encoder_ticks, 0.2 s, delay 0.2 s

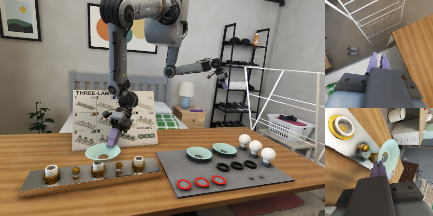R joints -46 73 -53 101 37 -65 56, -34 -607 115, 0 -72 -70, 0 -70 72, 3. L joints -14 10 1 124 -5 -82 4, 437 301 271, 47 13 -87, -4 -99 -17, 14. Torso joints 780. Base. Camera 292 -1194 446, -22 94 -26, 97 24 8
1521,2878,1439,3193,2471,1311,2691,3,1889,2157,2064,3459,1989,1118,2090,14,780,0,0,2048

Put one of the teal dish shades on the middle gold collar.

1528,2840,1423,3140,2486,1339,2682,0,1888,2159,2062,3459,1990,1118,2092,14,780,0,0,2048
